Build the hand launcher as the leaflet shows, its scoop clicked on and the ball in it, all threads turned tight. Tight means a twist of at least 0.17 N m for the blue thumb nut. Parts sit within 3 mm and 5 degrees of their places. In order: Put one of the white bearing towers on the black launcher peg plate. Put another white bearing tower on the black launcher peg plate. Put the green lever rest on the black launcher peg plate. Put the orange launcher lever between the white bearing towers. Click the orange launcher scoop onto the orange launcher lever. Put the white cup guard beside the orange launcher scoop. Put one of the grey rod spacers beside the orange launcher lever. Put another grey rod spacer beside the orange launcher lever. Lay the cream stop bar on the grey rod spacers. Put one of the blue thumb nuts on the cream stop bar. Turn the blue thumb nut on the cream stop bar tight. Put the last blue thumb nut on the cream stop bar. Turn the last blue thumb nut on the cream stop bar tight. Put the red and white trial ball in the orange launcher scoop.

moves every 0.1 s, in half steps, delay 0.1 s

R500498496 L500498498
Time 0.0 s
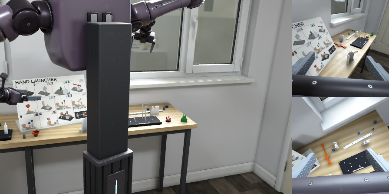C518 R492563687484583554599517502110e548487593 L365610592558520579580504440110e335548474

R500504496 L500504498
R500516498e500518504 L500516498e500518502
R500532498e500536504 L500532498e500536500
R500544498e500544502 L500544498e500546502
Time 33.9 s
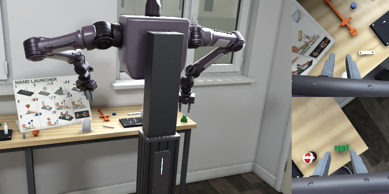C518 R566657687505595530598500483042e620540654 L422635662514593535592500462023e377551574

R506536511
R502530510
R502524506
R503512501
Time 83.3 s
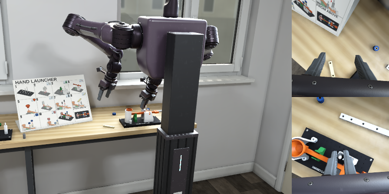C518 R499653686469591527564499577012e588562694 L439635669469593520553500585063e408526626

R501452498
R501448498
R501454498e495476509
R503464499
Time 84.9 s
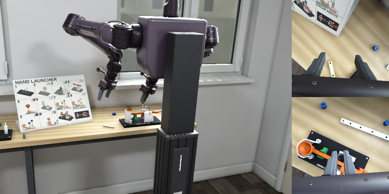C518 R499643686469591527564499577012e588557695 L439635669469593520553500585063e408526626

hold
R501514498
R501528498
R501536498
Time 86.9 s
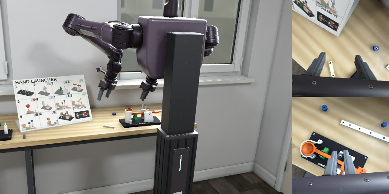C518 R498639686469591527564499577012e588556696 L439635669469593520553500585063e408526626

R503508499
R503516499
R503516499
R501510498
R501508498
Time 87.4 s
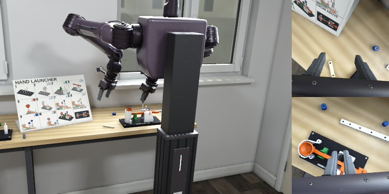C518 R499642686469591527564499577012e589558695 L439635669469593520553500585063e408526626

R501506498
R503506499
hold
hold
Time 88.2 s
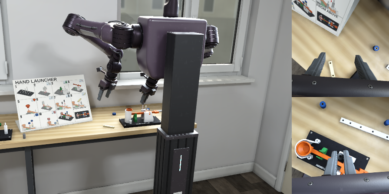C518 R499646687469591527564499577012e589559695 L439635669469593520553500585063e408526626

R503536499
R501528498
R501518498
hold
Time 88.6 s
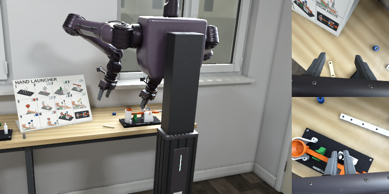C518 R499653686469591527564499577012e588562694 L439635669469593520553500585063e408526626

hold
hold
R503502499500500500511
hold
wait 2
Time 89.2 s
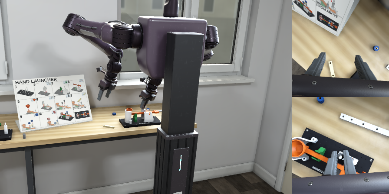C518 R499653686468591527564499577012e589562693 L439635669469593520553500585063e408526626

hold
R501498498
R501486498 L493502491502498501497
R501466498 L475506481500494500500e479520469
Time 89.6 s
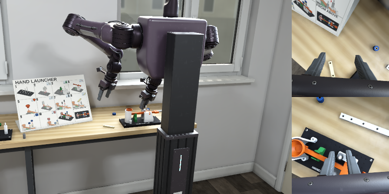C518 R499654687469591527564499577023e588562693 L439635669469593520553500585063e408526626

R504444499 L453512466500490500500e461538435
R508424501 L430520452501484498500e456538408
R524424504500502500500e522460510 L418524443501482498497e460534397
R551442512498504499500 L414522442500480500500e470526398
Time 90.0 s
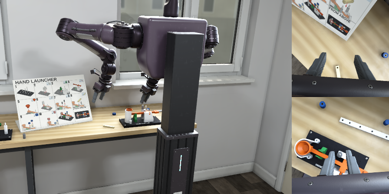C518 R500642687468591527564500577023e590558695 L429639662468593517546500589060e401532612

R577462521498506499500 L416522443500480500497e482522400
R592478527498508499500 L419522446500480500500
R597488530498510499500 L418522443499480502497
R597496532499510497500 L416522443499482502500
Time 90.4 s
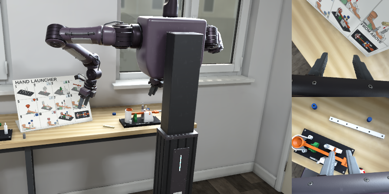C518 R512633690470591527567500574023e606550692 L411644650466593512534500594054e397537589

R595500536499510497500 L416524443500480500497
R594502540498510499500 L414524442500480500500
R593504544498510499500 L414522442499480502497
R592506545499510497500 L418522443501480503500
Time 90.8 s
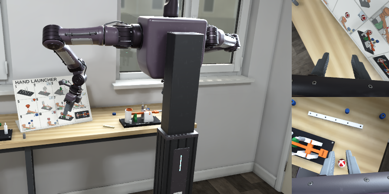C518 R536632700473592528573500568023e627545681 L390650636464593506517500598048e398537575

R588510546499510497500 L418522445501482503497
R580510543498510499500 L416522443499482502500
R566508536500508500500 L416522443501480503497
R546506525500506500500 L416522443501480504500
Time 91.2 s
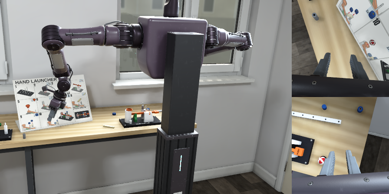C518 R555634710476593529578500563023e638541669 L371655623463593500503501600042e399537569

R528504512 L419520446501482504497
R511502504 L423520449501482503500
L437516456501484503500
L458510470501490503500
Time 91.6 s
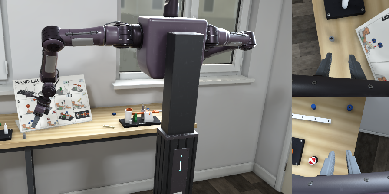C518 R561635714477593529580500561023e640540666 L355660613461592496490500599036e399539569

L478504484499496502500
L493500491499498502500
L501498496500500500497
L503496499500500500500
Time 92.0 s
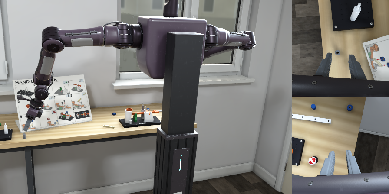C518 R561635714477593529580500560023e640540666 L346662607460591493483500598036e399540571

hold
L503498499
hold
hold
hold
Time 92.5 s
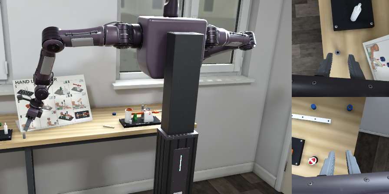C518 R561635714477593529580500560023e640540666 L346662607460592493483500598033e399539571

hold
hold
R503500499
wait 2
L500512494
L498526489
L495532490
L489530494499500502500
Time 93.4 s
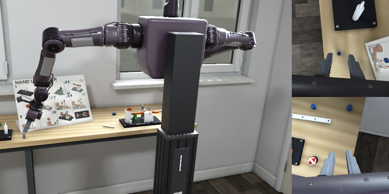C518 R561635714477593529580500560023e640540666 L346665606460592493483500599033e398541573

L491526497
L492520497
hold
hold
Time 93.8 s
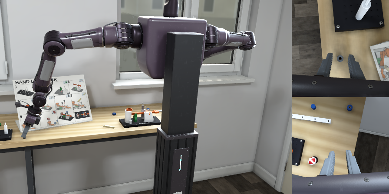C518 R561635714477593529580500560023e640540666 L343672605460591493483500598033e398545578

hold
L503498499500500500467
hold
hold
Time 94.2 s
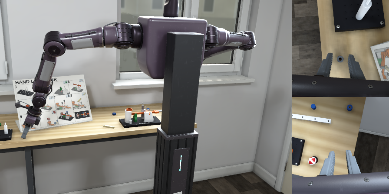C518 R561635714477593529580500560023e640540666 L343672605460591493483500598033e398545579

L501498498
hold
hold
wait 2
L509478499
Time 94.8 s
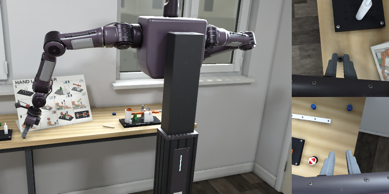C518 R561635714477593529580500560023e640540666 L343672605460591493483500599013e398545579

L518454502
L536436511499506497500
L557430518498514495500
L577442527494526492500
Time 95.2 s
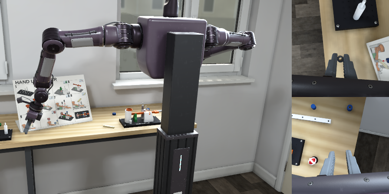C518 R561635714477593529580500560023e640540666 L347664606460592493485501599013e399540571

L589460536494536487500
L594470540492540487500
L596472540494540487500
L596470540496540488500
